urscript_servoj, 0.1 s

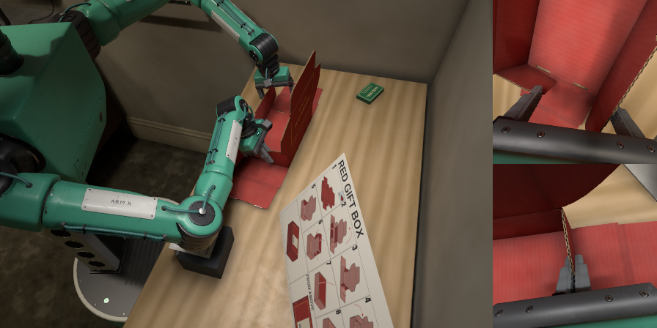R joints 67 2 -90 86 37 -96 103, 598 87 33, 48 -18 -86, -33 -94 1, 3. L joints 90 54 -108 98 79 -61 -54, 633 324 62, 22 -5 -97, -95 20 -23, 97. Torso joints 610. Base. Camera 618 -582 905, -9 59 -80, 100 3 -8
servoj([1.1762, 0.0311, -1.5710, 1.4953, 0.6506, -1.6693, 1.7938]) # right
rq_move(249) # right
servoj([1.5660, 0.9476, -1.8854, 1.7145, 1.3773, -1.0662, -0.9401]) # left
rq_move(30) # left
set_torso([0.610])
set_base([0.000, 0.000, 0.0000])

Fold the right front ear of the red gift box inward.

servoj([1.1754, 0.0333, -1.5659, 1.4965, 0.6561, -1.6648, 1.7913]) # right
rq_move(244) # right
servoj([1.5622, 0.9346, -1.8880, 1.6979, 1.3906, -1.0770, -0.9481]) # left
set_base([0.000, 0.000, -0.0001])
